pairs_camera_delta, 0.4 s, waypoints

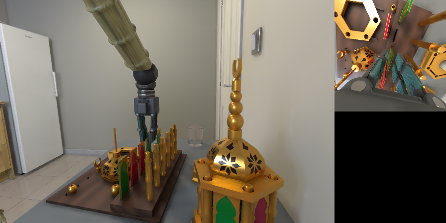R -71 93 656, 2 99 16, 97 2 -26, 22. Base. Camera 334, -3 -99 -16

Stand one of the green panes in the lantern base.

position x=+0 y=+10 z=+1 rotation rx=+0.0 ry=+0.0 rz=-0.1 | base forward=+0 left=+0 turn_left=+0.0
